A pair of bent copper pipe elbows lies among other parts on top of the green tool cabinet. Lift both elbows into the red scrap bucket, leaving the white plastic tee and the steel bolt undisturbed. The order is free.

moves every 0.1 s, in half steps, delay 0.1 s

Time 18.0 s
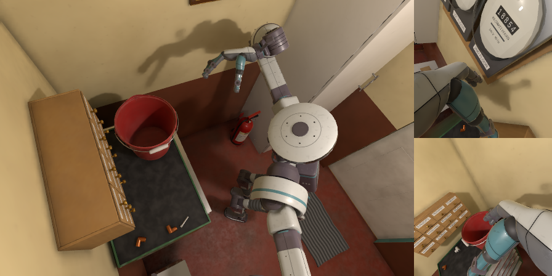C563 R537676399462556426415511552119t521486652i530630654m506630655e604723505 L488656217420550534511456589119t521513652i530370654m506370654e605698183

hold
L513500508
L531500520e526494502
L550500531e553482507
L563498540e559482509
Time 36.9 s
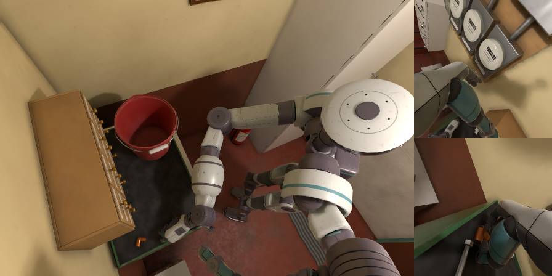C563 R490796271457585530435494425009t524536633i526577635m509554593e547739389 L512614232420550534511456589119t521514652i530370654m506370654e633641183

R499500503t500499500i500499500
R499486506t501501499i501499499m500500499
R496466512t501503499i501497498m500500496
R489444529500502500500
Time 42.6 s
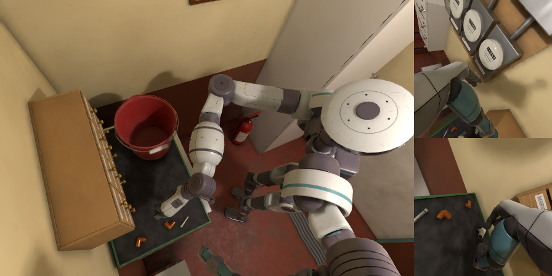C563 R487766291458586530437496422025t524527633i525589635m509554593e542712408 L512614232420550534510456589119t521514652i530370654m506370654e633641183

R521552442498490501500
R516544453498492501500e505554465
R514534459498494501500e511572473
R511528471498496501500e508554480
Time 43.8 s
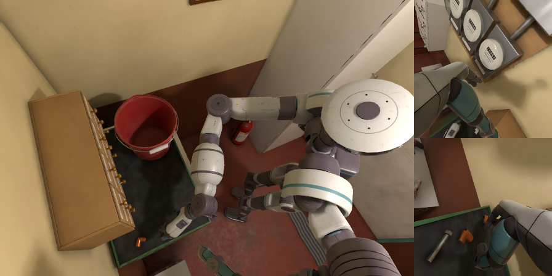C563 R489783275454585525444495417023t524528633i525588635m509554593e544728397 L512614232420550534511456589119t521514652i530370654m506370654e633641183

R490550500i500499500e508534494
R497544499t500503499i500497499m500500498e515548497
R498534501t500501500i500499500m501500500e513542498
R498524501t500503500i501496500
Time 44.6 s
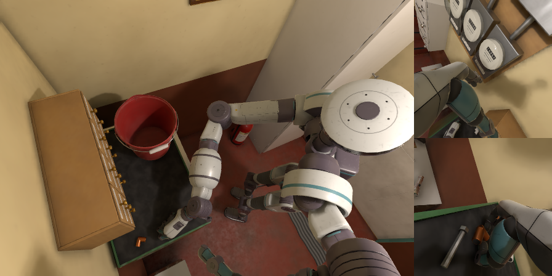C563 R487796275454585525445494417014t524534633i526581635m509554593e547737396 L512614232420550534511456589119t521514652i530370654m506370654e633641183

R499502498i500495500
Rt500503500i500495500
Rt500503500i500495500
R500496500t501500500i500499500
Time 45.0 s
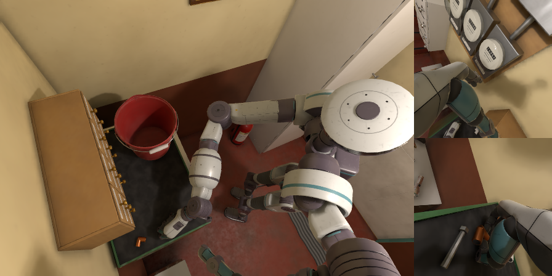C563 R487796275454585525445494417008t524537633i526576635m509554593e547737396 L512614232420550534511456589119t521514652i530370654m506370654e633641183

R501486502t501503499i501496498m500500497
R499476503t501506497i501494496m500499496
R498468504t500503498i500497498m500500496
R498460508t500504499i500496499m500500496
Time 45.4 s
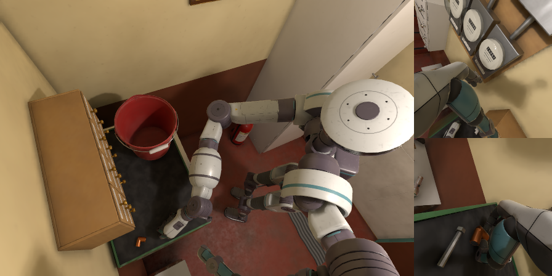C563 R487793275454585525445494417007t524537633i527575634m509554589e546734397 L512614232420550534511456589119t521514652i530370654m506370654e633641183

R496452512m500500496e495478513
R496454515m500500496
R497460517m500500496
R498476511
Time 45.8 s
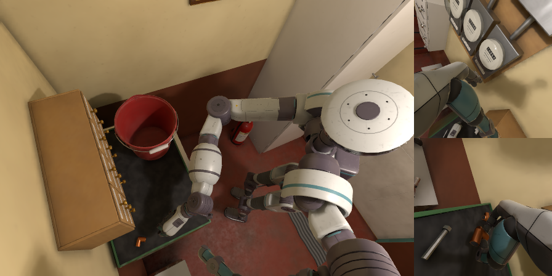C563 R486783278454585525445494417007t524537633i527575635m509554584e544729400 L512614232420550534511456589119t521514652i530370654m506370654e633641183

Rm500500496
hold
R499500498
Rm500502499
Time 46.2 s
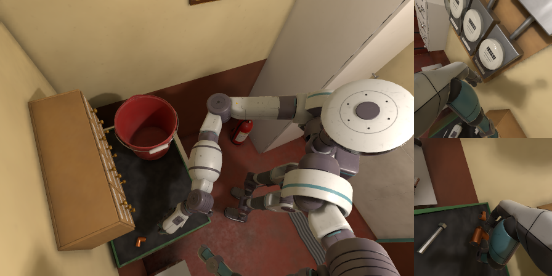C563 R486781279454585525445494417007t524537633i527575635m509554580e544729401 L512614232420550534511456589119t521514652i530370654m506370654e633641183

hold
R499490503
R497474507
R493458519500502500500
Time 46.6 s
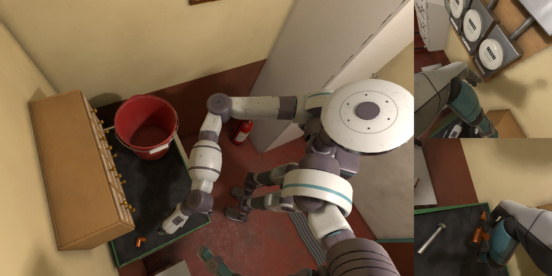C563 R486780279454585525445494417008t524537633i527575635m509556579e544727401 L512614232420550534511456589119t521514652i530370654m506370654e633641183

R489444537501504497500e497472531
R482438556501506497500e497460546
R479434569501506497500t501505498e494422555
R475432577501508497500e497408560
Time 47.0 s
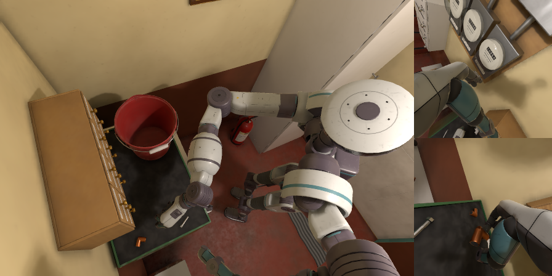C563 R483768288455586526442495419008t524537633i527575635m509556579e543716411 L512614232420550534511456589119t521514652i530370654m506370654e633641183

R476432579501508497500t501506498i501495498e501398559
R479436577501510494500t501507498i501494498e508414558
R478432575501510494500t501505498i501495498
R478430575501510497500t501506498i501494498
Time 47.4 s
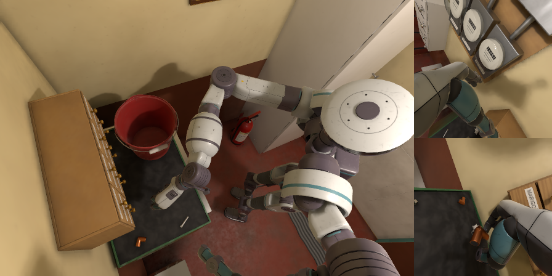C563 R479753305459586529437496423007t524537633i527575635m509556579e545699423 L512614232420550534511456589119t521514652i530370654m506370654e633641183

R478432578501510497500t500507497i501493497
R477432581501508497500t500504498i500496498m500500499
R477436581501508497500
R477440581501510497500t501504499
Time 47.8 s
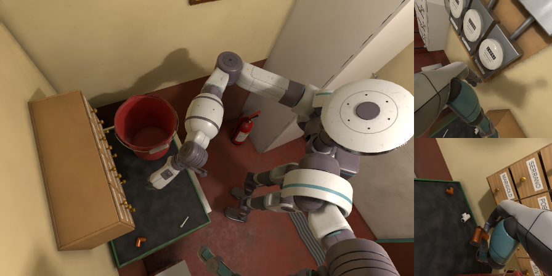C563 R474738323462587532432497427008t524537633i527574635m509556579e549690436 L511614232420550534511456589119t521514652i530370654m506370654e633641183

R477444583501510497500i501497499
R474450587501508497500e526480553
R472456591502508499500
R470462595502508499500m500500501
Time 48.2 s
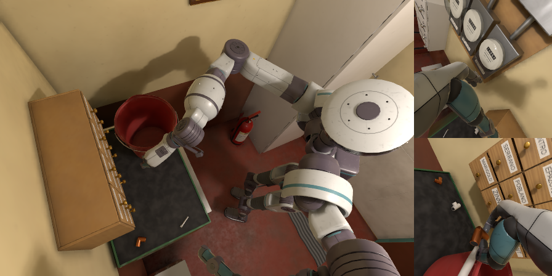C563 R469727341466588534427499431008t524537633i527575635m509556578e555685447 L512614232420550534511456589119t521514652i530370654m506370654e632641183

R470462595501508497500
R472470594501506497500
R472474591500506500500t500505498i500495498
R473480586500506500500t500504498i500496498m500500499
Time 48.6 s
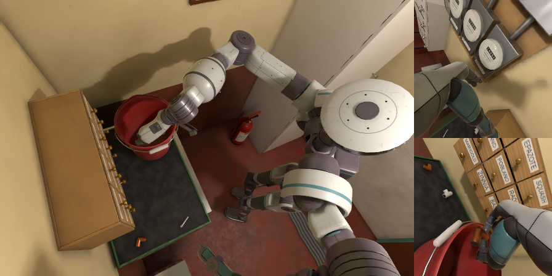C563 R463719362469588536424500435008t524537633i527575635m509556579e562682457 L512614232420550534511456589119t521514652i530370654m506370654e633641183

R477486576502506499500
R479488562
R485490549500504500500
R491494533m500500501
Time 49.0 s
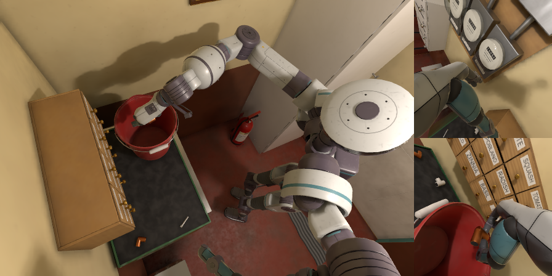C563 R458716378470588537422500438008t524537633i527575635m509556578e566681463 L512614232420550534511456589119t521514652i530370654m506370654e632641183

R496498515t501504499
hold
hold
hold
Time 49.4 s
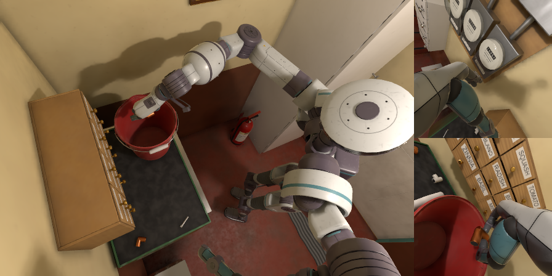C563 R458715381471588537421500438008t524537633i527574635m509556579e567681464 L512614232420550534511456589119t521514652i530370654m506370654e633641183

Re502488499
Re506462498
R502498499e512440497
Rt501505498e514434495
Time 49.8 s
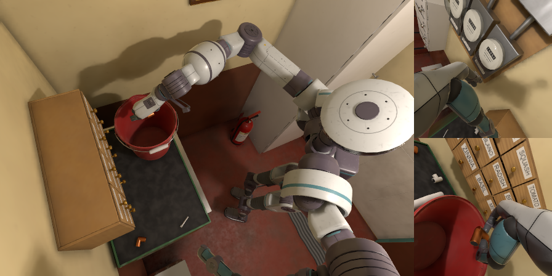C563 R457716381471588538421500438008t524537633i527574635m509556579e568674463 L511614232420550534511456589119t521514652i530370654m506370654e633641183

Rt501506498i501495498e514434493
Rt501507498e512438489
R499498498t501506498m500500499e513436487
Re513436484
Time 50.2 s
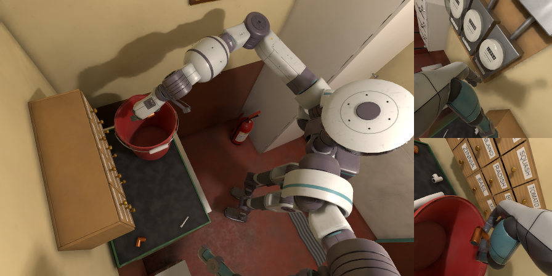C563 R458715381471588538421500439007t524537633i527575635m509556579e571660461 L512614232420550534511456589119t521514652i530370654m506370654e633641183

Re514436481
Re516434477
Re514438474
Re510456479
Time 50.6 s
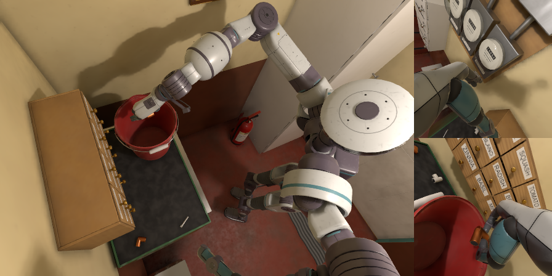C563 R458715381471588538421500439007t524537633i527575635m509556578e574646456 L512614232420550534511456589119t521514652i530370654m506370654e633641183

hold
Rt500504499i500497499
hold
hold
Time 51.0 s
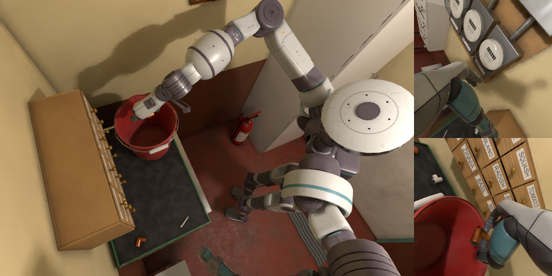C563 R458716381471588538421500439008t524537633i527575636m509556578e574644455 L512614232420550534511456589119t521514652i530370654m506370654e633641183

Ri501496498
R502504499499500498500
R503522501499500496500
R502544506500504493500e489512495
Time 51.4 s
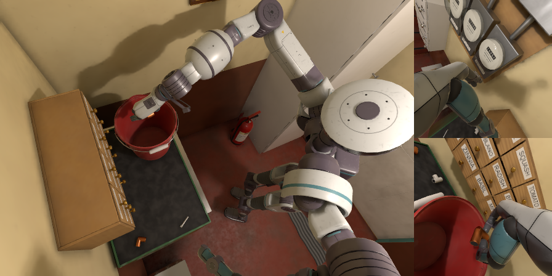C563 R458716381472588537421500439008t524537633i527575635m509556578e574645455 L512614232420550534511456589119t521514652i530370654m506370654e633641183

R501562512499508488500e484518494
R497572514498512487500e478528493
R497582517494516485500e474536491
R493578519493520483500t501505498m500500501
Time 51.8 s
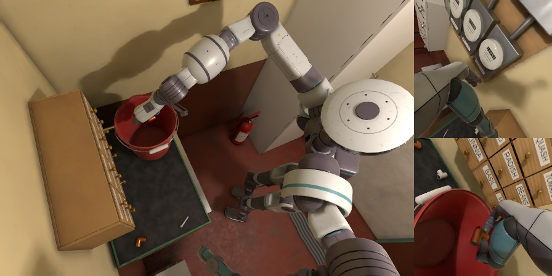C563 R458731383482591538417507444008t524537633i527575635m509556578e570651453 L511614232420550534511456589119t521514652i530370654m506370654e633641183

R495582521495522482500t501504498
R496588519494524480500
R492584520494526480500
R492584520497526481500
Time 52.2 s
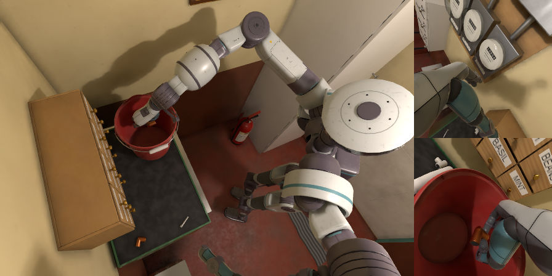C563 R458749388502594534410517459008t524537633i527575635m509556579e563661450 L512614232420550534511456589119t521514652i530370654m506370654e633641183

R497586517497526481500
R501584512498524479500t501505498i501495498e469544472
R503584508499524481500t500504498i500496498e470548470
R505580504501520480500t500505498e474568479
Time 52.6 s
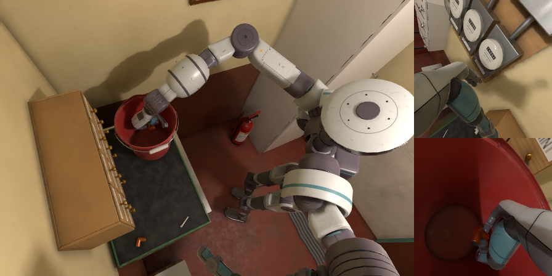C563 R458768391523593529408530476008t524537633i527575635m509556579e556672445 L512614232420550534511456589119t521514652i530370654m506370654e632641183

R505574504500516483500t500504499e478572486
R508570502502514484500e480560482
R508556502504510488500
R509542499503506491500
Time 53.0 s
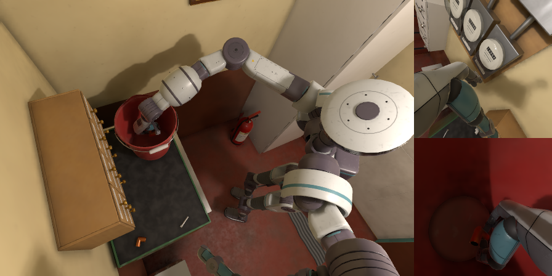C563 R460783391538589526410542488008t524537633i527575635m509556579e552685441 L511614232420550534511456589119t521514652i530370654m506370654e633641183

R509536496502504492500
R507524496501504494500t500503499i500498499
R502512499t500501500i500499500
Rt500499500i500501500
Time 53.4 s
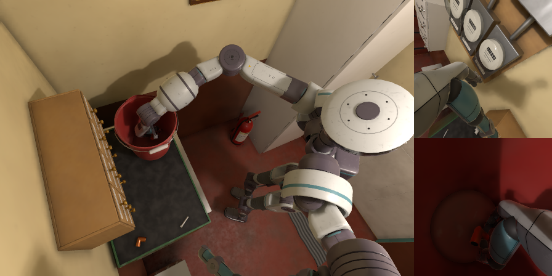C563 R462789391544586525412547491008t524537633i527575635m509556579e551688438 L512614232420549534511456589119t521514652i530370654m506370654e633641183

R500506500
Rt500499500i500501500
Rt500498500i500501500
Rt500496500i499506500m500499505
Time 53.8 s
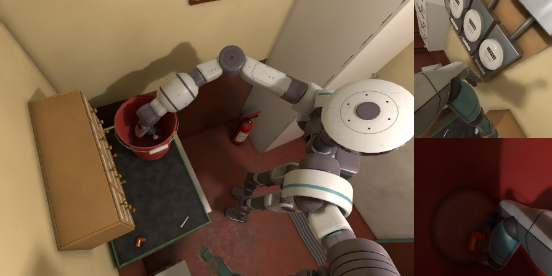C563 R462790391544586526412547491010t524536633i526576636m509556579e550689438 L512614232420550534511456589119t521514652i530370654m506370654e632641183

Rt501494500i499509500m500498509
Rt501491502i499511500m500498509
Rt500494501m500500507
Rt500498499m500500505
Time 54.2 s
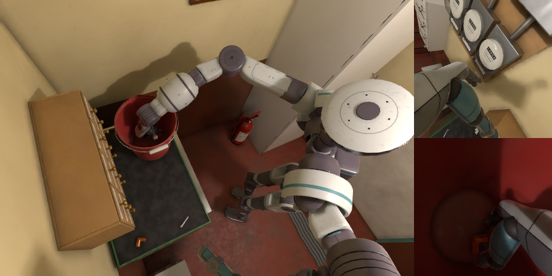C563 R462790391544586526412547491023t524527634i525587636m509554589e550689438 L512614232420550534511456589119t521514652i530370654m506370654e632641183

hold
hold
hold
R501478497496500501500
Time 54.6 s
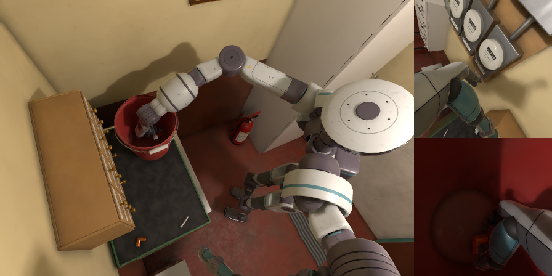C563 R462790391544586526412547491024t524527633i525589636m509554592e550689438 L512614232420550534511456589119t521514652i530370654m506370654e633641183

R503450493489502502500
R502424489486502505500
R505416482485504506500
R508416476485504506500e521458527
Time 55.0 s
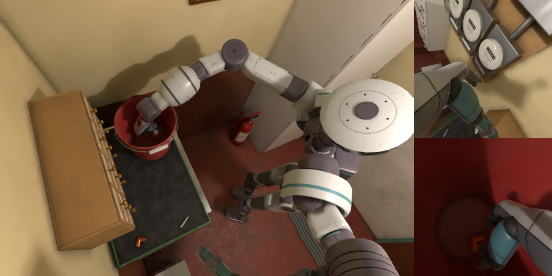C563 R462776388541590517411543488024t524527633i525589636m509554592e554682444 L512614232420550534511456589119t521514652i530370654m506370654e633641183

R505414472484502508500e521456524
R506412467484502508500
R506406462485504510500
R510408457485502510500
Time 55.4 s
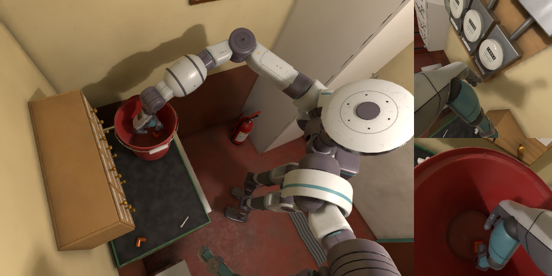C563 R464757380535594506407535486024t524527633i525589636m509554592e559672449 L512614232420550534511456589119t521514652i530370654m506370654e633641183

R509402453485502513500
R510402447485502513500e518454509
R511406444487502513500
R513414438488502515500
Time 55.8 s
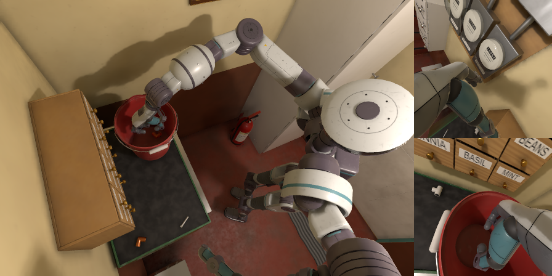C563 R466736368525597496404524484024t524527633i525589636m509554592e563663452 L512614232420550534511456589119t521514652i530370654m506370654e633641183

R515424429487504516500
R518450416488504515500
R520480404487502513500e493476471
R522518401489502512500e485490467
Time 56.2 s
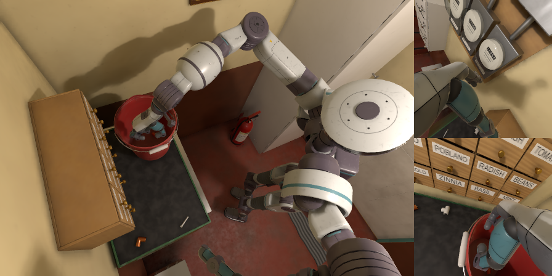C563 R469724350513598487402511485024t524527633i525589636m509554592e564656448 L512614232420550534511456589119t521514652i530370654m506370654e633641183

R522544403490504509500
R521566413490506507500
R521572423490506507500
R520580429487508506500
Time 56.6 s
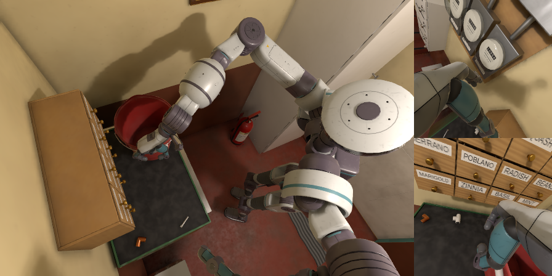C563 R473736330506598480401504488024t524527633i525589636m509554592e558659440 L511614232420550534511456589119t521514652i530370654m506370654e633641183

R519586432487508506500
R515584432487508506500
R509584431486510505500e467562462
R501584427485512503500e465570456
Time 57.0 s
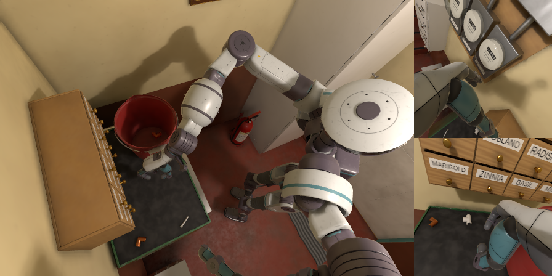C563 R476755315501596470400499495024t524527633i525589636m509554592e551671433 L512614232420550534511456589119t521514652i530370654m506370654e633641183

R495578424485512503500
R488570419485512503500
R482564416483514504500
R477560412483514504500e477606438
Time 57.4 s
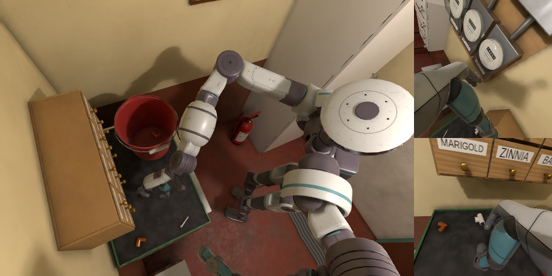C563 R473770297496591460400498504024t524527633i525589636m509554592e544688421 L512614232420550534510456589119t521514652i530370654m506370654e633641183

R474556411485514503500e487642441
R471552414484512501500e500664442
R470550419484512501500e511664437
R472542430487512502500e516632434
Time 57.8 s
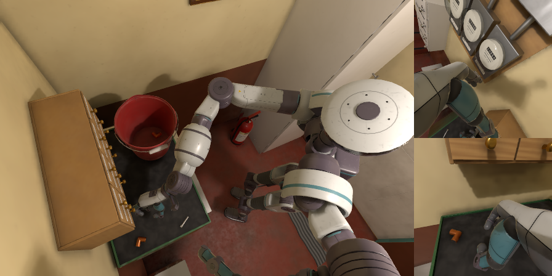C563 R467781277493586450401499513024t524527633i525589636m509554592e543719407 L512614232420550534510456589119t521514652i530370654m506370654e633641183

R477536441489512502500e513584438
R483524454492510503500e509546448
R488520465494506502500e506528462
R492514481
